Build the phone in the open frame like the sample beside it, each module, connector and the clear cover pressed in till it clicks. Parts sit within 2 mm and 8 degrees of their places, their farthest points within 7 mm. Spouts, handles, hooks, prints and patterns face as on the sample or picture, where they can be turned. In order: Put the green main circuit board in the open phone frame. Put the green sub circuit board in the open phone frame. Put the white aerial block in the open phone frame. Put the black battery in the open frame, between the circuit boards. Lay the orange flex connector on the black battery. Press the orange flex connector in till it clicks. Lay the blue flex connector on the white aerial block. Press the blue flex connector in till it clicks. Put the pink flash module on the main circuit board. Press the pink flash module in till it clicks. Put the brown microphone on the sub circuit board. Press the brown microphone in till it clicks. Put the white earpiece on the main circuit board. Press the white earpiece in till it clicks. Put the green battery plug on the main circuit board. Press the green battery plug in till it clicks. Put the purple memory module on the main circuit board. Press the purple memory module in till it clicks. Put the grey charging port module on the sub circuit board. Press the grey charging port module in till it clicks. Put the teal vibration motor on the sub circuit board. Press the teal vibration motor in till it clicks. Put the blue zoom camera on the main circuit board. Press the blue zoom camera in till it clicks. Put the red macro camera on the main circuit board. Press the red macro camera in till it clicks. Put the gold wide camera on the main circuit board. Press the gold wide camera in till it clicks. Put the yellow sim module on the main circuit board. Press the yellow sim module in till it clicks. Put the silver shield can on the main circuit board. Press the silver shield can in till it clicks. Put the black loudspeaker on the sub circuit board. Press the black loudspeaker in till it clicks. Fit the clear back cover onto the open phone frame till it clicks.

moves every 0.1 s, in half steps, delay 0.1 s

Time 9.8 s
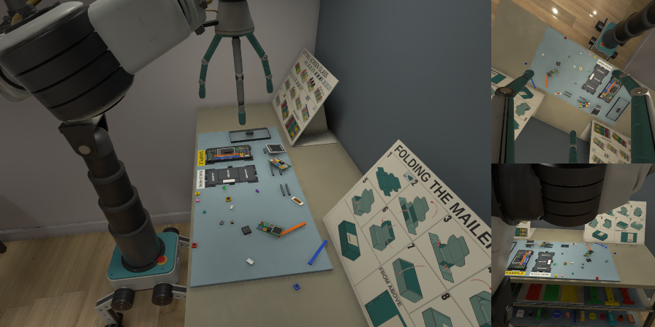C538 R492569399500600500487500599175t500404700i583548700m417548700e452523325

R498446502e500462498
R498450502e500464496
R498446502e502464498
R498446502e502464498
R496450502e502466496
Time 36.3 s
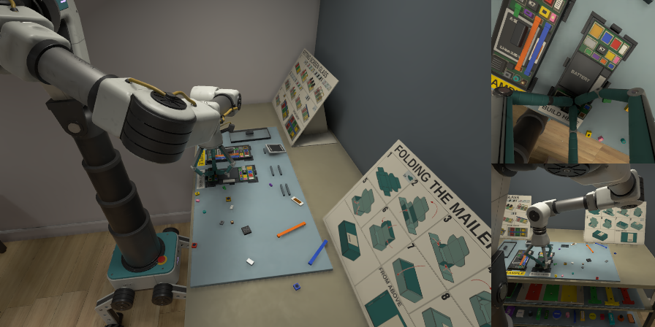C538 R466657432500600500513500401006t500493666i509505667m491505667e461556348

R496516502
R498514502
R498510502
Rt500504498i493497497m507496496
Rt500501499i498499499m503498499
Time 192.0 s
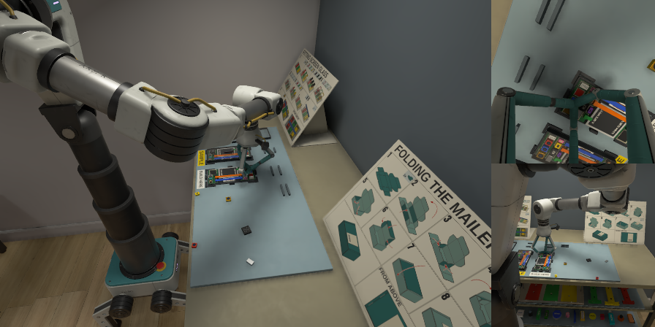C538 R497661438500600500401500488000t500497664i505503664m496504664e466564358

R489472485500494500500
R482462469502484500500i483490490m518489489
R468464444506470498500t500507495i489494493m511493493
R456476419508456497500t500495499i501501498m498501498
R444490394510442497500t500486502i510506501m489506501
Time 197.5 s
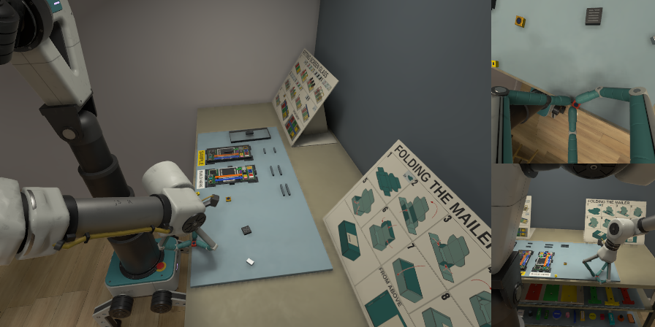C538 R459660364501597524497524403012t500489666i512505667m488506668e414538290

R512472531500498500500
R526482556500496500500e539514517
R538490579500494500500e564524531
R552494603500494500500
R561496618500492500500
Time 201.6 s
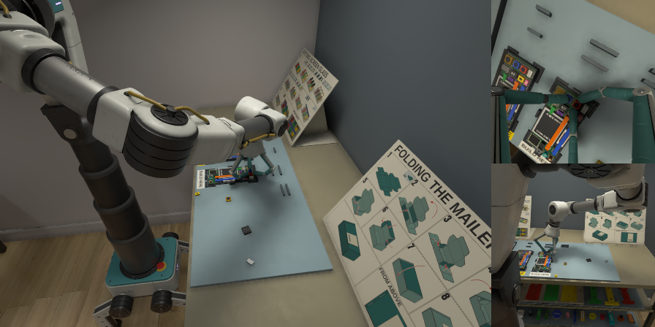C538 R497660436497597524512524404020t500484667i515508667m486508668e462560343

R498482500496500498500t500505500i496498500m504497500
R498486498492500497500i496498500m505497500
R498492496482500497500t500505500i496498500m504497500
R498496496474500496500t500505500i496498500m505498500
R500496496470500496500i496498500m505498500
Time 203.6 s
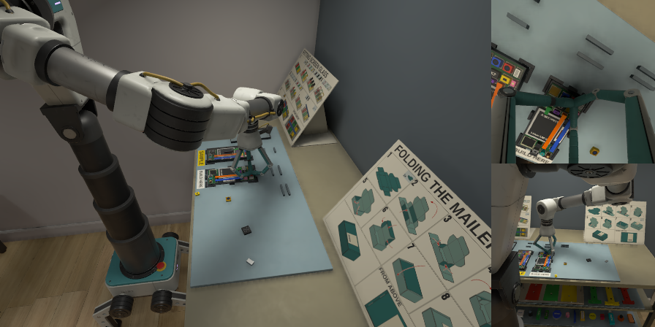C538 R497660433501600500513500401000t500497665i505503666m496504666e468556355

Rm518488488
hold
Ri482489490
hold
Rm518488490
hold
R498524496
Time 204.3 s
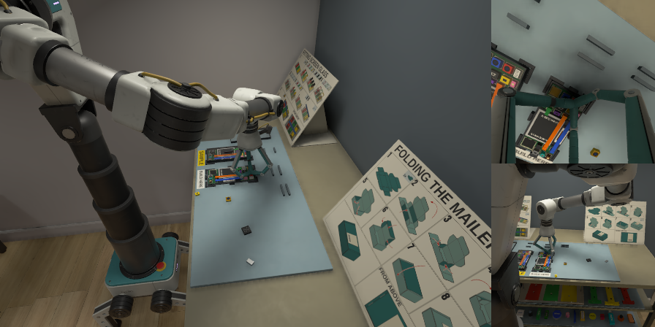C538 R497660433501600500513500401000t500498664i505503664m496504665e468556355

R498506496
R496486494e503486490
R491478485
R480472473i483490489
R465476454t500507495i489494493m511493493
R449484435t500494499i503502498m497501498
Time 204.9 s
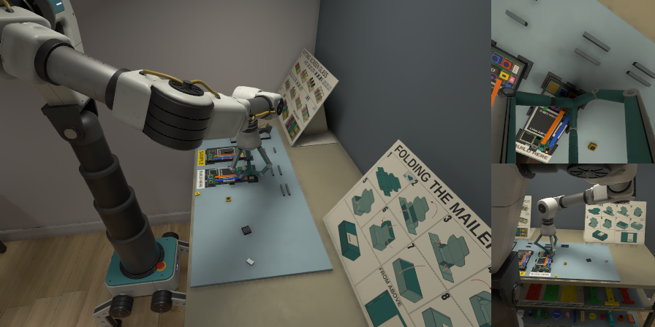C538 R496658431501600500513500401000t500497666i505502666m496503666e468554353

R438492414t500484502i512507501m487507501
R429496401500498502500t500485502i513508501m486508501
R429498403
R434500413i504502501m496502501
R449506433t500499500
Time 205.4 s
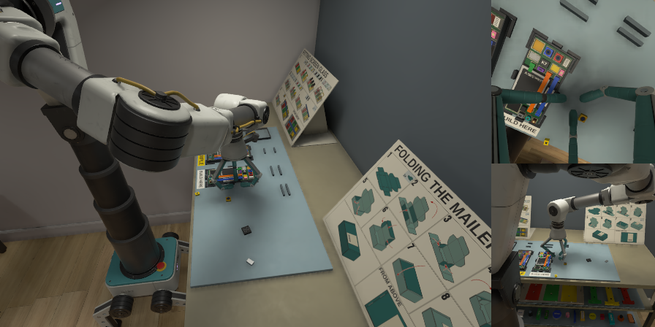C538 R484657414501600500513500401027t500480667i517510667m483510667e462551336

R465510456
R478510476
hold
hold
hold
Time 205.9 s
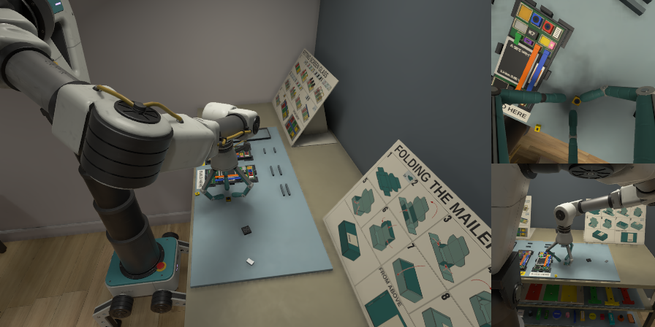C538 R479659406500600500514500401028t500480667i518510667m482510668e457550328

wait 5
R500506502500498500500
R500514502500496498500
R500518502
R498516502
R498510502500498500500
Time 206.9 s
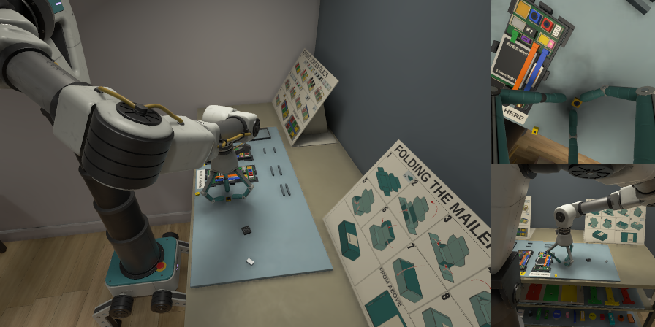C538 R479661406500600500515500401028t500480667i518510667m482510668e457551328

hold
hold
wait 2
Rt500505500i496498500m504498500
hold
Rt500505500i496498500m504498500
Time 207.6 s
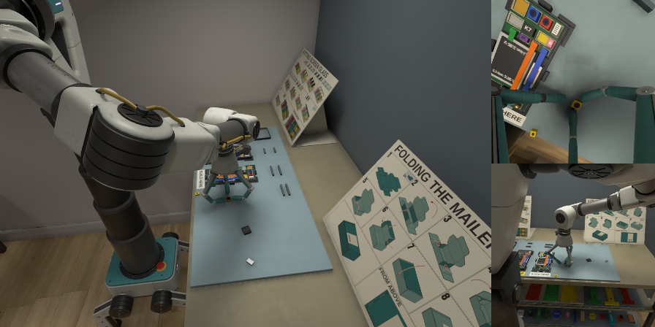C538 R479662406500600500516500401028t500480667i518510667m482510668e457552328

Rt500504500i496498500m504498500
Rt500502499i497499499m503498499
Rt500502500i500500501m501500500
Rt500501499i497499498m503499498
Rt500502499m504498498
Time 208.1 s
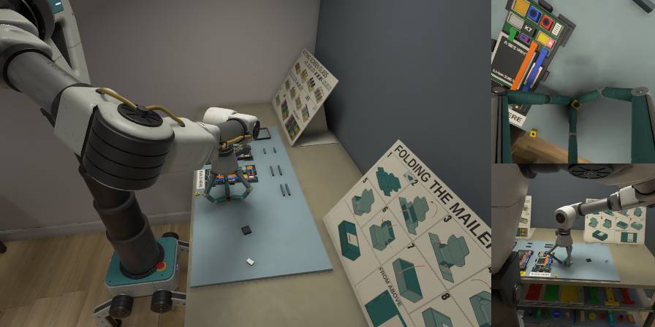C538 R479662406500600500516500401016t500487667i513507667m487507668e457552328

Rt500502499i496498498
R496492502
R496484502
R498474502
R501470508
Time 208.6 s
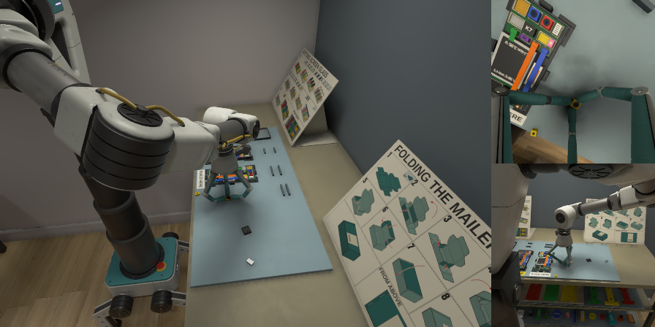C538 R479661406500600500516500401014t500489666i513506667m487506667e457552328

R505472518
R515478537
R525486562500502500500
R536492586
R544496605e545510593
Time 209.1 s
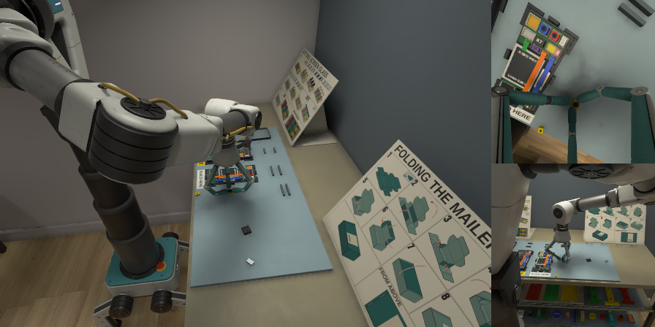C538 R480657409500600500516500401013t500489666i513506667m487506667e460551331

R549496617500502500500
R549496623
R547496619500502498500
R542498607500502498500
R534500588
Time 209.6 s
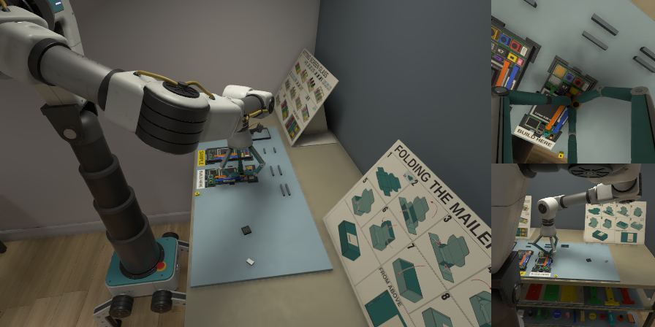C538 R490657431500600500515500401013t500489666i513506667m487506667e468553351

R525502564500502498500
R515504541
hold
hold
hold
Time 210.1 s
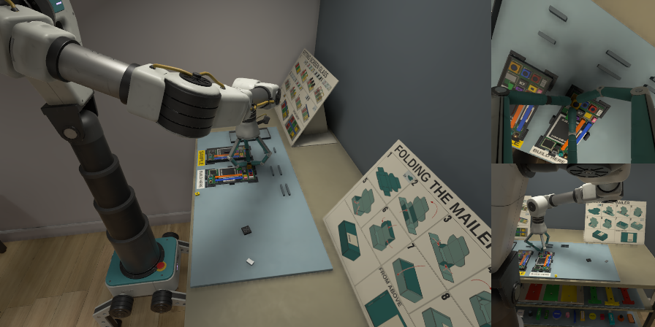C538 R496657444500600500513500401013t500489666i513506667m487506667e471555364

hold
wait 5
R498504502
R496510504
R496514504
R498512502
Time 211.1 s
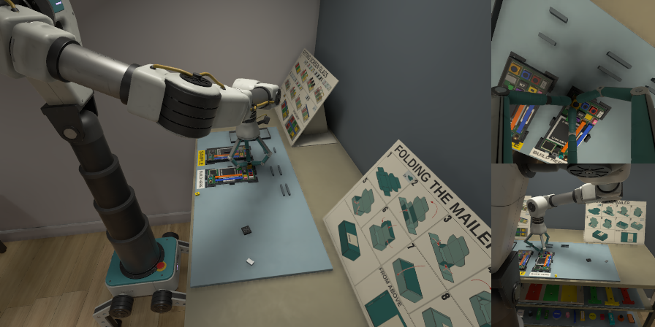C538 R496658444501600500513500401013t500489666i513506667m487506667e471555364

R498510502
hold
Rt500498501i498500499m502501499
R498500502t500495501i500502500m499502500
Rt500493501i502503500m497503500
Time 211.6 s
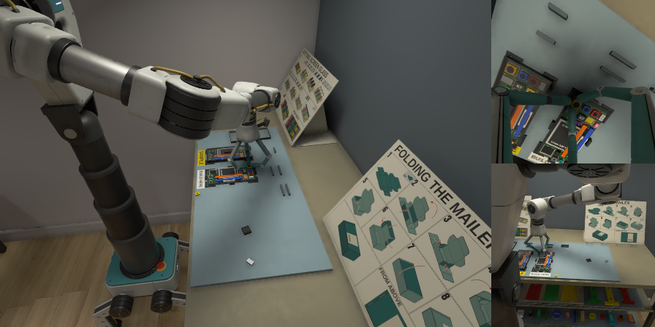C538 R496660444501600500513500401014t500489666i513506667m487506667e470556365

Rt500494501i503503500m497503500
hold
hold
hold
R498490502
R498482500t500503500i498499500m502499500
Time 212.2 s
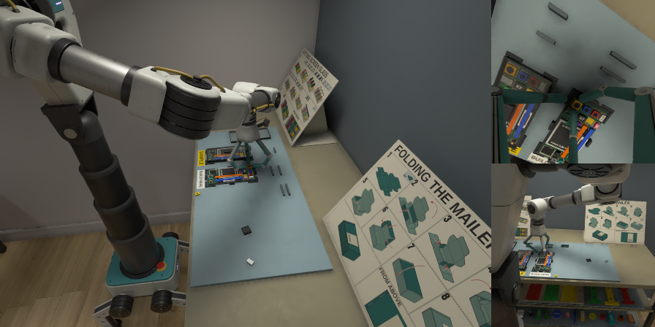C538 R496660444501600500513500401025t500481667i516509667m484510667e470556365

R500482494t500505500i496498500m504497500
R499486488t500505500
R499494488t500505500i496498500m504497500
Rt500505500i496498500m504498500
R498500498t500505500i496498500m504498500
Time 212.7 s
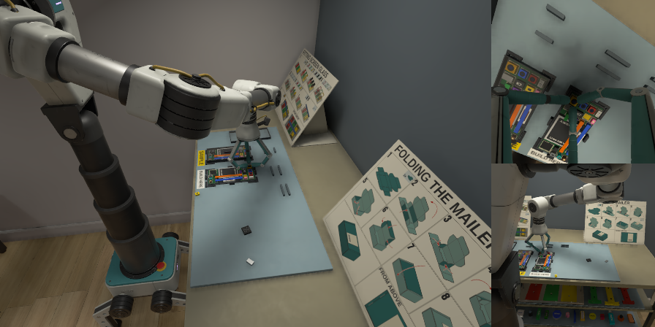C538 R496658443501600500513500401013t500488667i512507667m488506667e470555363

Rt500505500i496498500m504498500
R498504500t500505500i496497500m504498500
R498508502t500505500i496497500m504498500
R498512502i496497500m504498500
R498514502i496497500m504497500
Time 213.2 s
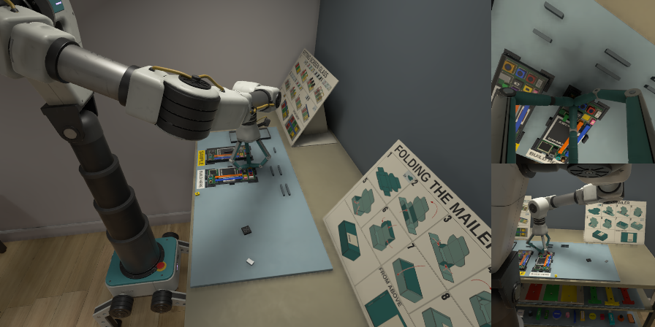C538 R496659442501600500513500401000t500495668i506504668m494504668e470556363

R498518500t500504498i496497497m505497497
R498522500t500509494i489493492m511493492
R498528500t500515490i483490487m517489487
R498530498t500515490i482489487m518489487
R498530496i482490489m518489489
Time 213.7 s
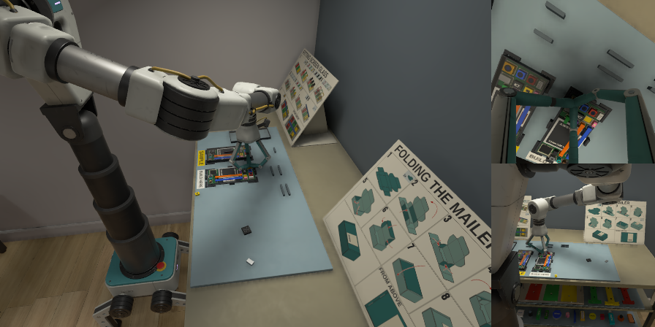C538 R496660443501600500514500401000t500498664i505503665m496504665e470556364

hold
Rt500513493
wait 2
R498504494
R496486494
R487474487500508502500
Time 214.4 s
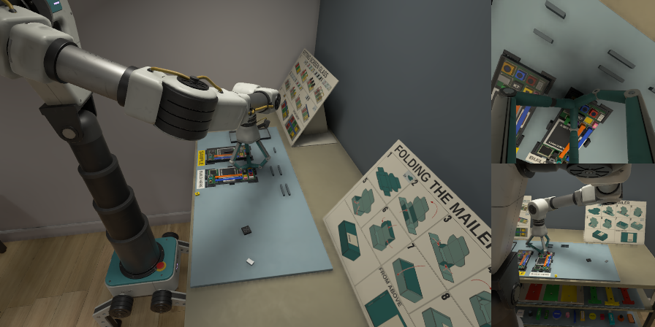C538 R496661443501600500513500401000t500498664i505504665m496504664e470557364

R474468480500520502500t500513492i483490490m516489490
R454468467500540500500t500507495i489493493m510493493
R435480455500558500500t500495500i501500499m498500499
R417490440500576500500t500486502i510505502m490505502
R405496431500588500500t500487502i510506502m489505502
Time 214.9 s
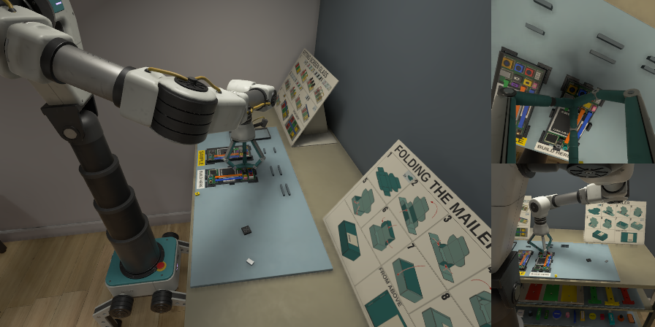C538 R491656439500600500497500400000t500496665i505503666m496503666e469555357

R396498423500596500500i508505502
R392498422500598500500
R392498422500600502500t500499500
R392498424500598502500
R401498429498592502500
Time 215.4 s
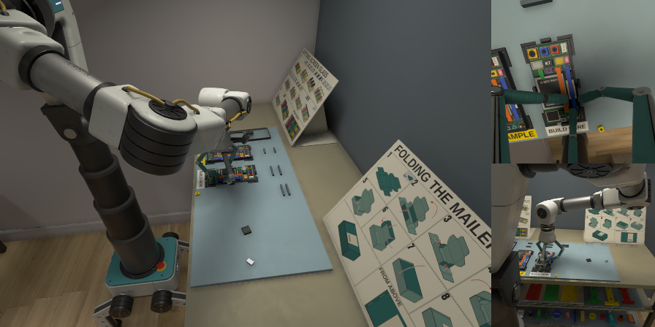C538 R472656424501600501440501420021t500483667i515508668m485508668e462557339

R413500438498580502500e453508433
R435508455498562500500
R454516469498542500500
R473516484498524500500
R486508495500512500500
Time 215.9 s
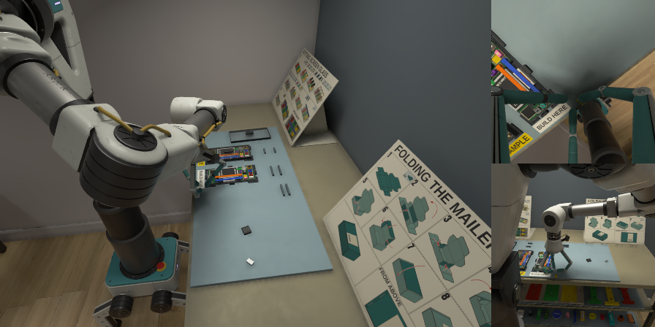C538 R456657412500600500409500459022t500483667i515508668m485508668e453560327

hold
R496500500
hold
hold
hold
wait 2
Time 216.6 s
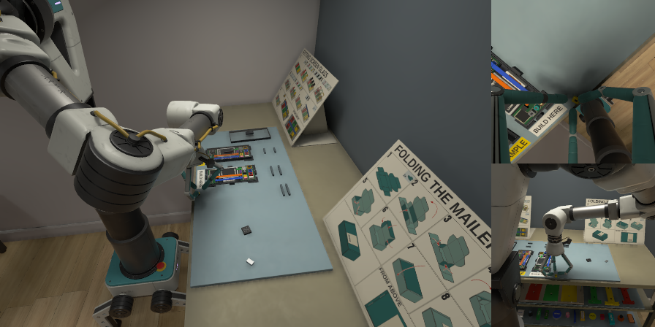C538 R455659411500600500407500464022t500483667i515508668m485508668e452561327

R500504502500496500500
R500510502500494500500
R500514502
R498514502
R498510500
Rt500503500i497498500m503499500
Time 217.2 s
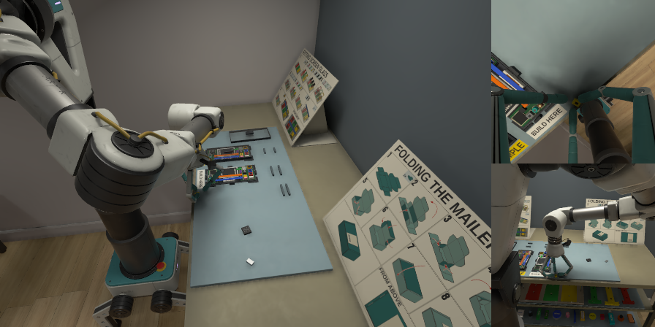C538 R455661411500600500408500461022t500483667i515508668m485508668e452561327

R498502500t500505500i495497500m505498500
hold
Rt500505500i496498500m504497500
Rt500502499i497499498m502498498
Ri497499498
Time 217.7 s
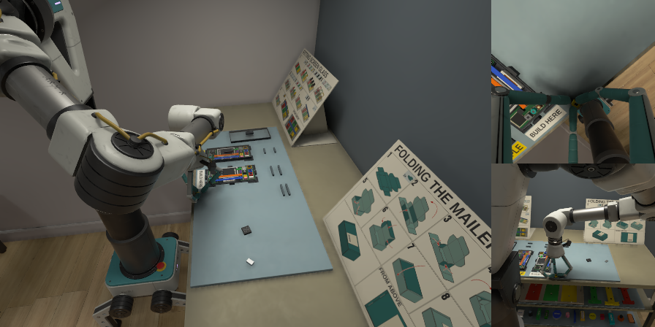C538 R455662411500600500408500461011t500489667i511506668m489506668e452562327

R498498502
R498494502m503500499
R498490502
R498480502
R498472502500498500500
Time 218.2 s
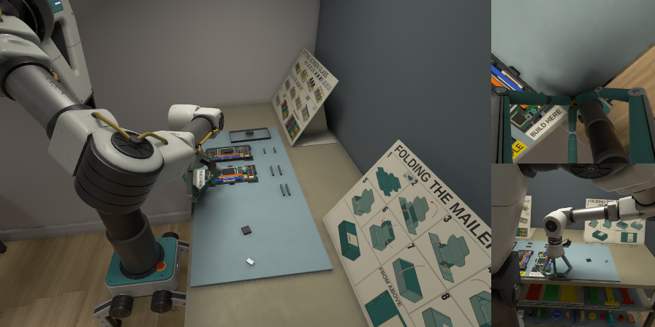C538 R455661411500600500408500461010t500489666i510505667m489505667e452562327

R507468508500490500500
R519472515500480500500
R538482525500462500500
R555490534498444500500
R571494543498426500500
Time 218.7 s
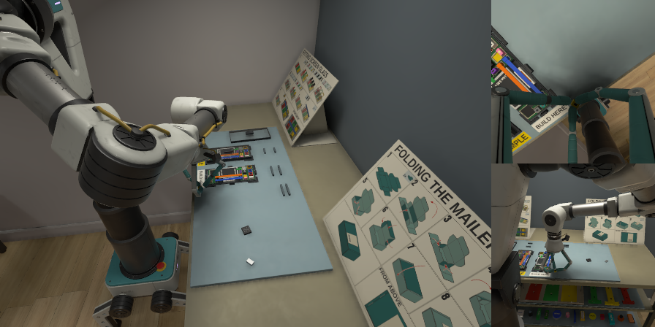C538 R459656413500600500413500450010t500489666i510505667m489505667e454559328

R582498550500414500500
R590498556500408500500
R592498555500404500500
R594498555500402500500e541476563
R592496555502404498500
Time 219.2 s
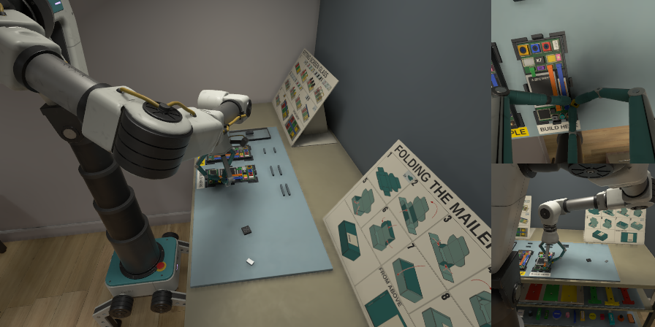C538 R475656423499600499454499411010t500489666i510505667m489505667e462556339

R586496552502412498500
R573498545500422498500
R555500534500440500500
R538502523500458500500
R521502515500476500500
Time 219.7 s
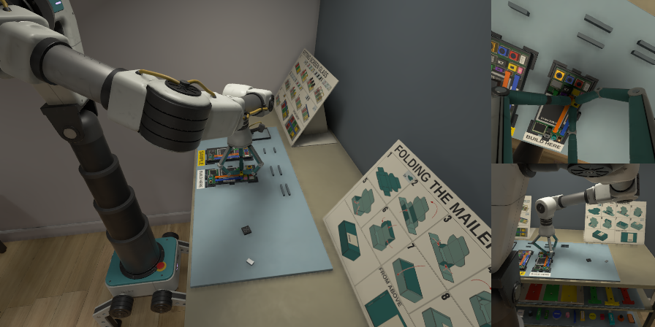C538 R490656431499600500506500400010t500489666i510505667m489505667e468553351

R509502507
hold
hold
hold
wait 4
R498502502
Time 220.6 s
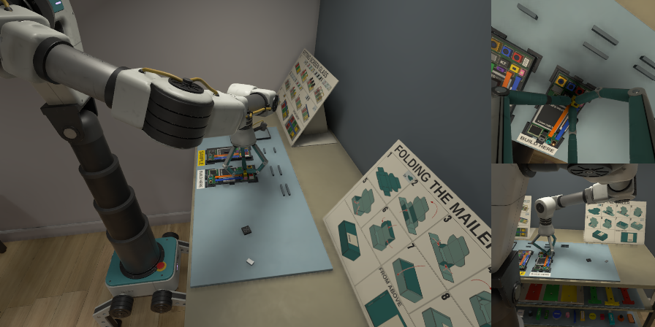C538 R492657432500600500513500401010t500489666i510505667m489505667e469553353

R498504504
R498508504
R498510504
R498508502
R498506502502500498500
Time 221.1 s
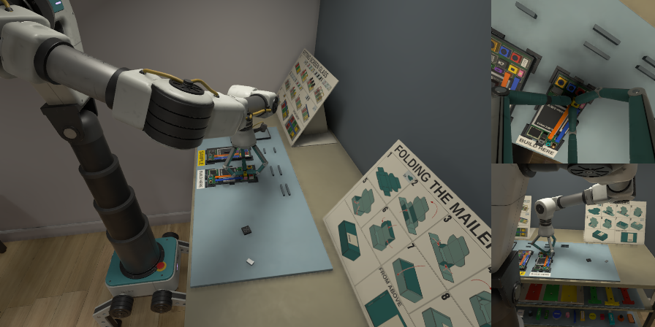C538 R492659433499600500513500401010t500489666i510505667m489505667e468554353

Rt500499500i499500499m502500499
Rt500497501i501502500m500502500
Rt500496501i503503500m498502500
hold
hold
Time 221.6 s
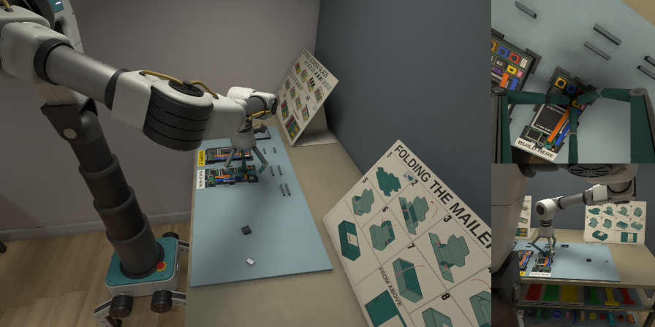C538 R492659433500600500513500401015t500486667i512507667m488507667e468554353

Rt500499500
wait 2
R498494502
R498490500t500503500i498498500m502499500
R498490494t500505500i496497500m504498500
R497492490
R497496490t500505500i496498500m504498500
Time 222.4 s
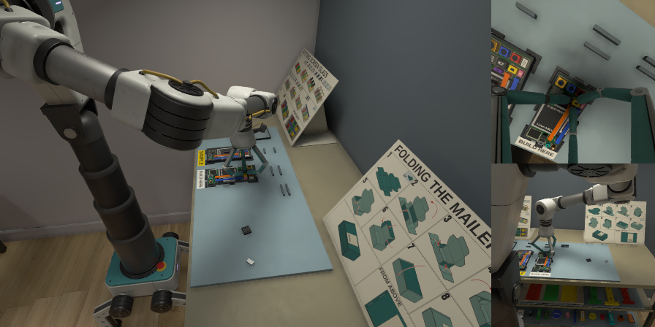C538 R492659433500600500513500401013t500487667i512506667m488506667e468554353

Rt500505500i496498500m504498500
R498500498t500505500i496498500m504498500
Rt500505500i496498500m504498500
R498504500t500504500i496498500m504498500
R498508502t500501499i499499499m501499499
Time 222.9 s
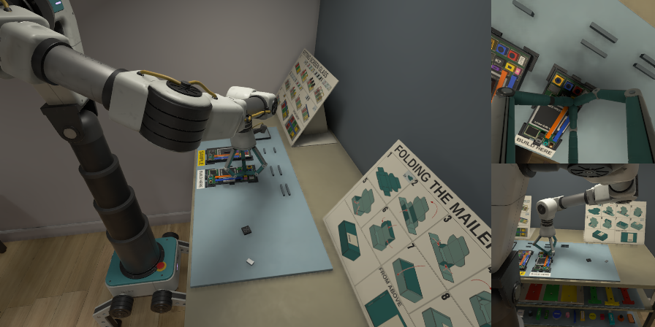C538 R492658431500600500513500401000t500494668i506504668m494504667e468554351

R498512502t500503498i496497498m503498498
R498514502m504497498
R498518500t500505497i493496496m506496496
R498522500t500511494i487492492m513492492
R498526500t500515490i481489487m519489487
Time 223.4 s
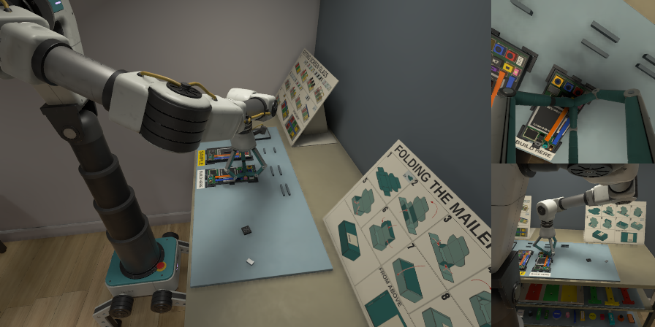C538 R492660431500600501513501401000t500496666i505503667m494504667e468554352

R498528498
R498528496
Rt500513493m517489490
hold
R498526496
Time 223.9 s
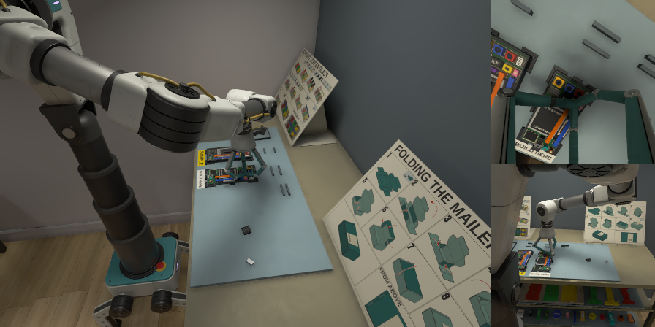C538 R492661432501600501513501401000t500498664i504504665m496504664e468555352

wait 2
R498506496498500502500
R498486494
R499472482498496502500
R499462464498492500500i483489489
R500464438500484500500t500507495i489493493m511493493
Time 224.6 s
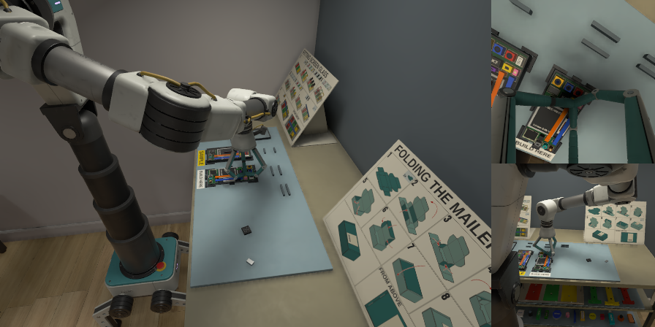C538 R492660431500600500513500401000t500497665i504503666m496503666e468554352

R498474414500476500500t500495499i501500498m499500498
R500490386500468500500t500487502i510505501m490505501
R502496367500464500500t500487502i511506501m489506501
R502498356500460500500m491505502
R503496351500460500500
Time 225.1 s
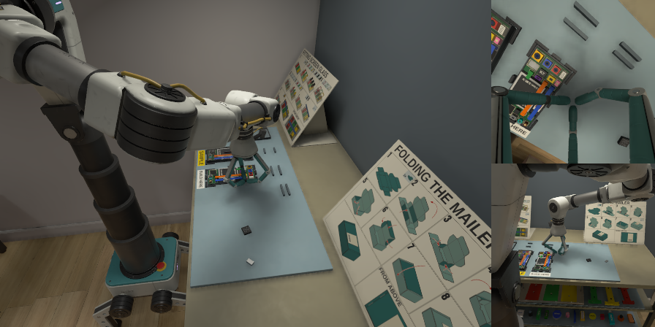C538 R493656414500600500529500404015t500485667i512506666m488506666e463549337

R503496351500458500500m499501501e438466396
R503496351498458500500
R503498351498458500500
R501498352498460500500
R503498351500460500500
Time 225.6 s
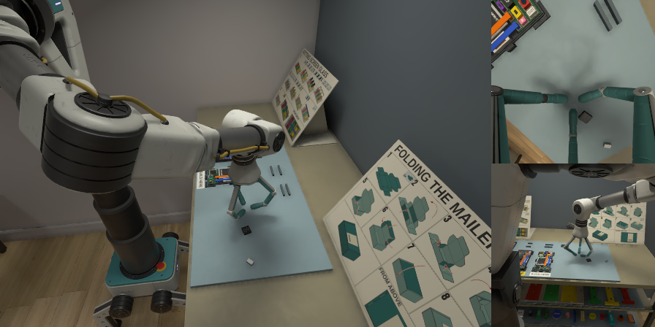C538 R494655385500600500554500416022t500482667i515508667m485509668e452543317

R503498353500460500500
R502500363500462500500
R501504382498466500500
R500512412498474500500
R502520440498482500500
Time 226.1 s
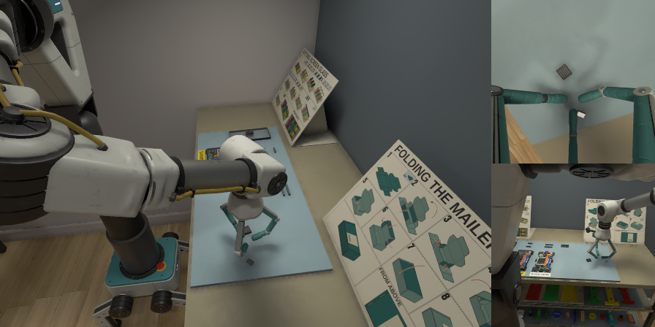C538 R495656357500600501573500432022t500482667i515508667m485509668e438539304

R500518466
hold
R498502496500498500500
hold
hold
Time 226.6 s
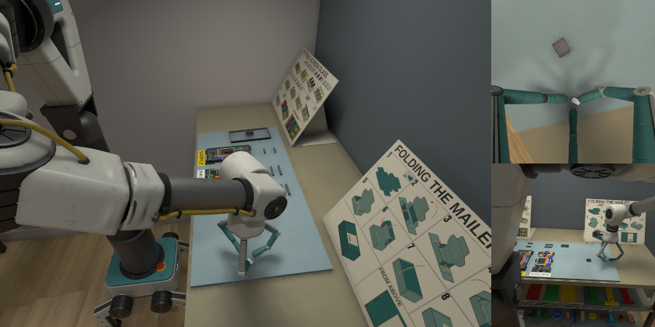C538 R495659349500600500579500438022t500482667i515508667m485509668e436540302

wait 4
R498504502500498500500
R498510502500496500500
R498514502
R498514502
hold
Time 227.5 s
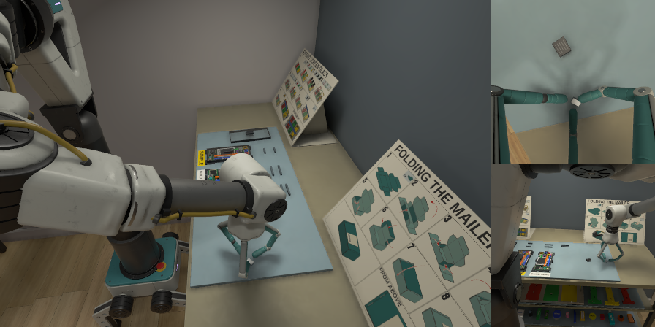C538 R495660349500600500580500439022t500482667i515508667m485509668e436540302

hold
R496500502
Rt500502500i498499500m502499500
Rt500505500i496498500m504497500
Rm504497500
